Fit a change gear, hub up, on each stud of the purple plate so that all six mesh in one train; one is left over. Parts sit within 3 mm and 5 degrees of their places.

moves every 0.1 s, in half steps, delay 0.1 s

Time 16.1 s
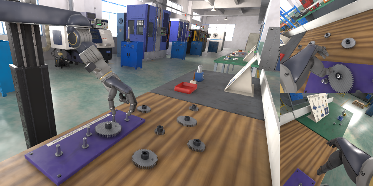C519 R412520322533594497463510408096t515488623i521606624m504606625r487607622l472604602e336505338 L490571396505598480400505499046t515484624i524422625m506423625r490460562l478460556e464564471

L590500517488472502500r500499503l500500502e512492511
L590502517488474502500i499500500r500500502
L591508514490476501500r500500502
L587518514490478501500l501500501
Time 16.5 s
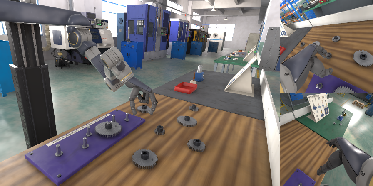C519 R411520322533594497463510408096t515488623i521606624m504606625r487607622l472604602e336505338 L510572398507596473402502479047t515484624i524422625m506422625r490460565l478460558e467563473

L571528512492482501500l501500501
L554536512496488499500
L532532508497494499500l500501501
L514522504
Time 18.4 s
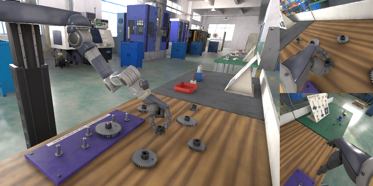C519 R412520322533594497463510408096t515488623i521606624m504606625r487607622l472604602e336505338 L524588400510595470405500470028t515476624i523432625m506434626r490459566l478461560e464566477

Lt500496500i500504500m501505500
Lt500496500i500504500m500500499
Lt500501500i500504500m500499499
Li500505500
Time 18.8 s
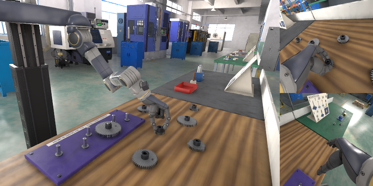C519 R412520322533594497463510408096t515488623i521606624m504606625r487607622l472604602e336505338 L524589400510595470405500470021t515473625i523437625m506437625r490459566l478461560e464566477

Lt500493498i500502499m500504499l501500499
Lt501485496i499503498m499507498r500500497l501500497
Lt501489498i499501499m500505499
Lt501490498i499504499r500500497l501500497
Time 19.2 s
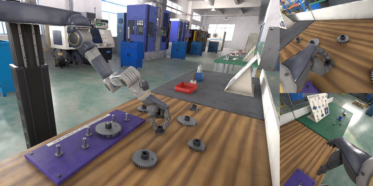C519 R412520322533594497463510408096t515488623i521606624m504606625r487607622l472604602e336505338 L524589400510595470405500470019t515472624i523437625m506439625r490459564l479461558e464566477

Lt501489497i499506498m500506498r500500497l501500497
L499496503t500488497
L498486501r500500497l500500498
L498468501l500500498
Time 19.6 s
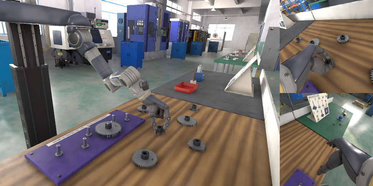C519 R412520322533594497463510408096t515488623i521606624m504606625r487607622l472604602e336505338 L524588400510595470405500470018t515471624i523438625m506439625r490460561l479461555e465566476

L491444503t501488497r500499497l500500498
L478426505500504500500
L457430510502510499500t501486496i499507498m499507497r500499498l500499499
L436444517502514499500t501484496m499508497r500499498l500499499
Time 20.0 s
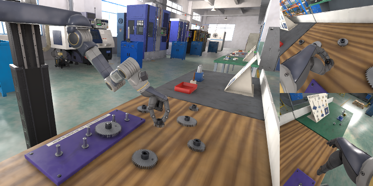C519 R412520322533594497463510408096t515488623i521606624m504606625r487607622l472604602e336505338 L521576401510595470404501472018t515471624i523438625m506439625r490459558l479461552e467563475

L421468522503520501500t501483495i499508498l500499499e490514520
L413488522503526501500r499499499l500499499e482522527
L411498523502528499500i499509497m500509496r499499499e474528530
L410500521504530499500l500499500
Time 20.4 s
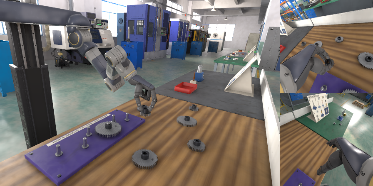C519 R412520322533594497463510408096t515488623i521606624m504606625r487607622l472604602e336505338 L503570405505595471401501488018t515471624i523437625m506439625r490458556l478459551e462568481

L410502521504530501500
L413504522503526501500
L420508520503520501500
L434510516503516501500
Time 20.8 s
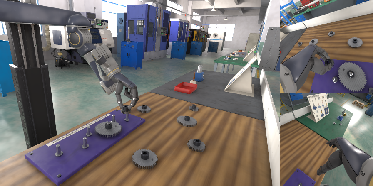C519 R412520322533594497463510408096t515488623i521606624m504606625r487607622l472604602e336505338 L484571409499596472400502508017t515471624i523438625m506439625r490457556l478458551e455574485

L455512511
L475512508500504500500
hold
L497502503
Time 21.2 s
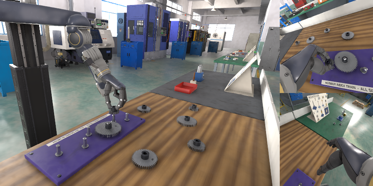C519 R412520322533594497463510408096t515488623i521606624m504606625r487607622l472604602e336505338 L475574411498596473401502514017t515471624i523438625m506439625r490457556l478458551e450577487

hold
hold
L501500502502504499500e508496506
L501504502502508499500
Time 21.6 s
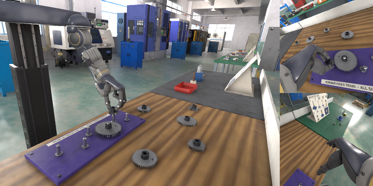C519 R412520322533594497463510408096t515488623i521606624m504606625r487607622l472604602e336505338 L475574411497596473401501515017t515471624i523438625m506439625r490457556l478458551e450577487

L501506502502506499500
L499510503
L501512502
L501514502
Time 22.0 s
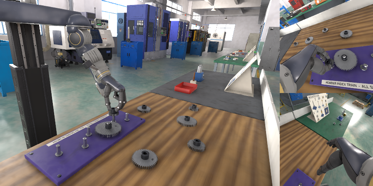C519 R412520322533594497463510408096t515488623i521606624m504606625r487607622l472604602e336505338 L475576411497597475402502518017t515471624i523438625m506439625r490457556l478458551e449577489

L499514503
L499516503
L499516503
L499516503
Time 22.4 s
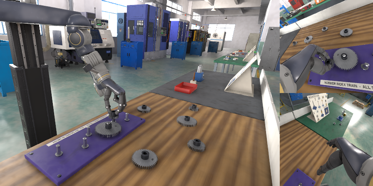C519 R412520322533594497463510408096t515488623i521606624m504606625r487607622l472604602e336505338 L475580410497597475402502518017t515471624i523438625m506439625r490457556l478458551e445579491

L501512502
L499510503
L499508503
L499508503
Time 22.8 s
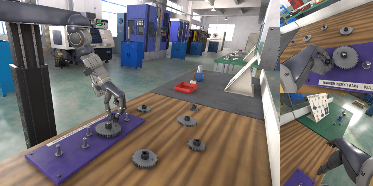C519 R412520322533594497463510408096t515488623i521606624m504606625r487607622l472604602e336505338 L475582410497597475402502518017t515471624i523438625m506439625r490457556l478458551e442580492

L501506502
hold
hold
L499498503
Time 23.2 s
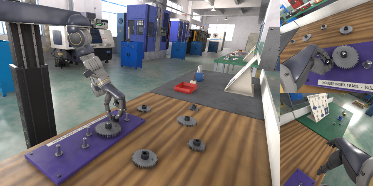C519 R412520322533594497463510408096t515488623i521606624m504606625r487607622l472604602e336505338 L475584410497597475402502518017t515471624i523438625m506439625r490457556l478458551e441580492

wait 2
Lt500492498i499504499m500505498
L501496502t500499500i500501500m500501500
L501484502t500501500i500499500m500498500
L503468503t500502500i500497500m500497500
L519448513500498500500t500503500i500496500m500496500
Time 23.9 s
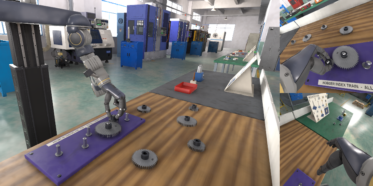C519 R411520322533594497463510408096t515488623i521606624m504606625r487607622l472604602e336505338 L475581410497597475402502518021t515473624i523437625m506438625r490457556l478458551e444579491

L539438521500494500500t500508500i500491500m500490500r500501502l500501502e563472486
L562456534498488501500t500511500i500488500m500486500r500501504l501502503e547476501
L582480545498484501500i500490500r501503505l501503504
L590494548498482501500r500501506l501501505
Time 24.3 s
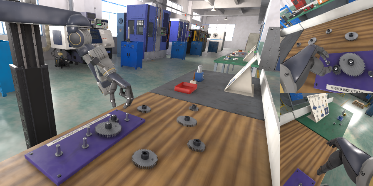C519 R412520322533594497463510408096t515488623i521606624m504606625r487607622l472604602e336505338 L486571416499597474401502512042t515482624i523425625m506425625r490459559l478460553e453575491

L590498548497480499500
L590500548497476499500r500499503l500499503
L590500548497474499500r500500502l500500502e520486515
L589498546497474499500r500500502
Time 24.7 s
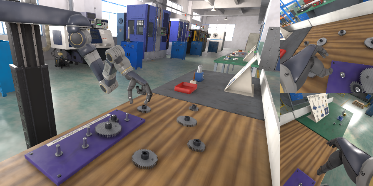C519 R412520322533594497463510408096t515488623i521606624m504606625r487607622l472604602e336505338 L506571426503596472400501495048t515485624i523422625m506422625r490459564l478460558e456573495

L590498548497472499500
L590498548497472499500
L589500546497472499500
L589498546497472499500e533474504
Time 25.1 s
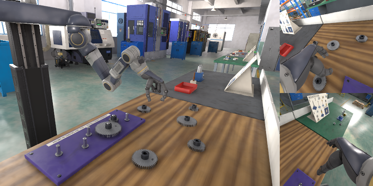C519 R412520322533594497463510408096t515488623i521606624m504606625r487607622l472604602e336505338 L526571437509596472403501475048t515485624i523422625m506422625r490459566l478461559e461570496

L589498546497472499500e535472503
L589498546497472499500e535470499
L588498545499474498500
L589500546499476498500
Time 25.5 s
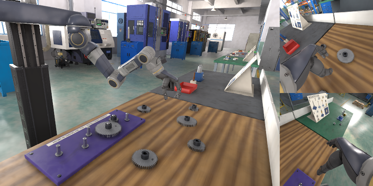C519 R412520322533594497463510408096t515488623i521606624m504606625r487607622l472604602e336505338 L547571447514595473411501455048t515485624i523422625m506422625r490459566l478461559e469563496

L589502546497476499500
L586506545497478499500
L584514544499482498500
L571528538499486498500e526466496
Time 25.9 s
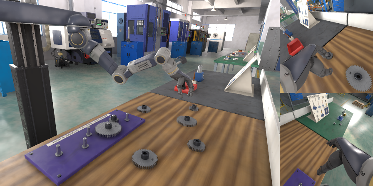C519 R412520322533594497463510408096t515488623i521606624m504606625r487607622l472604602e336505338 L567572457519595474419500441048t515485624i523422625m506422625r490459566l478461559e476555494

L556536528499490498500
L533532518
L513524508
L503512503
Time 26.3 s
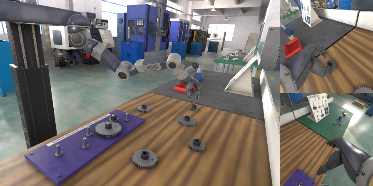C519 R412520322533594497463510408096t515488623i521606624m504606625r487607622l472604602e336505338 L577579463520595475423500436048t515485624i523422625m506422625r490459566l478461559e478552494

hold
hold
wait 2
L496498499
hold
